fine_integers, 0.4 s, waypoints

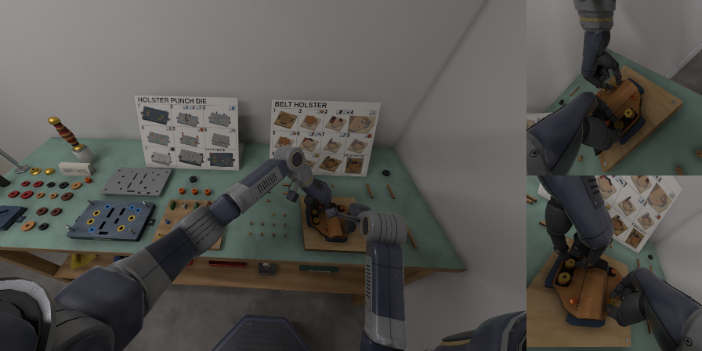R 433 -257 46, -1 1 -100, 96 -29 -1, 2, tips 14 35 123, 16 61 125, 6 44 71, -10 40 63, -21 39 57. L 489 -154 51, 0 1 -100, 17 98 1, 1, tips 15 -36 123, 15 -62 125, 7 -43 68, -10 -41 60, -21 -41 54. Base. Head 3 48. Camera 113 5 640, 67 3 -75, 5 -100 0
43325,-25691,4630,-25156,-18660,22,225,1428,3511,12346,1609,6109,12476,648,4361,7052,-976,4023,6268,-2091,3942,5686,48895,-15430,5054,2738,31274,119,134,1525,-3646,12321,1535,-6213,12485,672,-4348,6799,-970,-4068,6005,-2125,-4050,5440,0,0,0,520,8375

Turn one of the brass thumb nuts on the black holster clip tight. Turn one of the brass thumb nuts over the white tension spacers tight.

43307,-25908,4684,-25674,-18018,59,641,1517,3194,12333,1565,6257,12467,648,4364,7272,-981,4029,6371,-2125,3938,5898,48773,-15497,5063,3571,31212,88,456,1316,-3345,12315,1538,-6193,12379,670,-4351,7013,-976,-4076,6156,-2105,-3999,5505,-6,-18,-2,541,8379
